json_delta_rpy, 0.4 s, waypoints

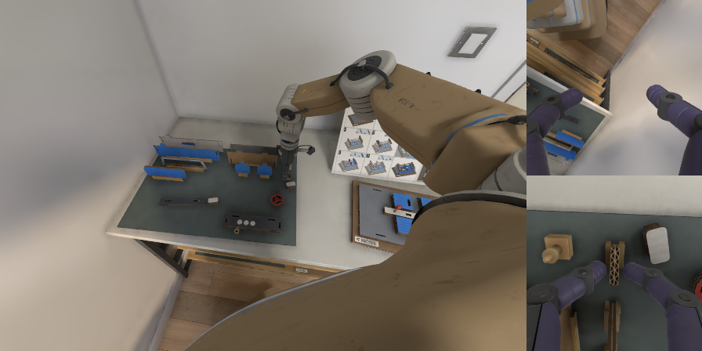R 459 -370 39, 0 0 -100, -79 61 0, 15, tips 0 -16 146, 0 16 147. L 180 297 503, 0 1 -100, 4 100 1, 60, tips 0 39 146, 0 -38 146. Base. Head -31 52. Camera 81 -40 650, 53 -32 -78, -52 -85 0

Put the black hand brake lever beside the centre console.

{"right": {"grip": 0.00, "thumb": {"thumb_x": 0.0, "thumb_y": 9.2, "thumb_z": 0.1}, "index": {"index_x": 0.0, "index_y": -9.0, "index_z": 0.1}}, "left": {"position": {"x": 0.1, "y": 0.0, "z": 0.0}, "rotation": {"roll": 0.1, "pitch": 0.0, "yaw": 0.0}, "grip": 0.48, "thumb": {"thumb_x": 0.0, "thumb_y": 0.2, "thumb_z": 0.0}, "index": {"index_x": 0.0, "index_y": -0.3, "index_z": 0.0}}}
